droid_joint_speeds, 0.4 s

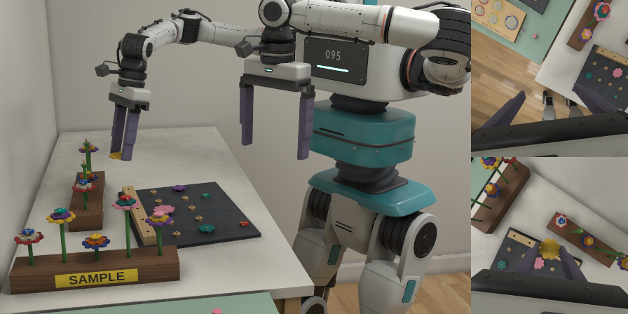R joints 105 46 -107 86 93 -75 42, 576 -288 182, 21 -1 -98, -5 -100 0, 52. L joints 112 33 -96 95 -71 95 -108, 460 138 281, 0 0 -100, 17 -99 0, 128. Torso joints 380. Camera 1198 937 602, -60 -74 -30, -78 62 1

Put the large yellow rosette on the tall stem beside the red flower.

[0.01, -0.07, 0.13, -0.76, 0.13, -0.22, -0.60, 0.67, 0.00, 0.00, 0.00, 0.00, 0.00, 0.00, 0.00, 0.00, 0.000]
